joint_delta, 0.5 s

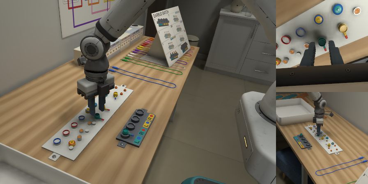R joints -10 47 94 0 39 36, 629 98 43, -1 0 -100, -44 -90 0, 27. Torso joints 439. Base. Camera 375 597 464, 20 -83 -52, -95 -29 10

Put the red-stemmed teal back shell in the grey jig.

R499514501500484500500 B500500500
